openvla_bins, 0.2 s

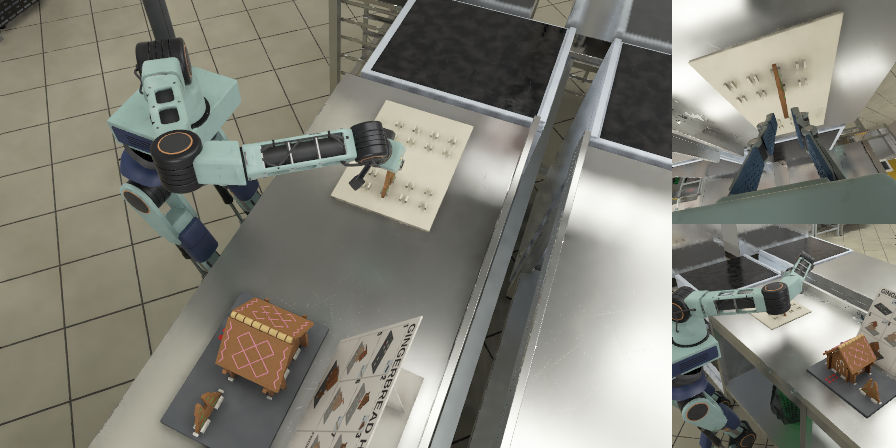R 131 -151 1278, 25 2 97, -91 -34 24, 28. Base. Camera 1092, 0 -57 -82

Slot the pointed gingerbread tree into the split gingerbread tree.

128 128 135 128 128 128 51 128 128 128
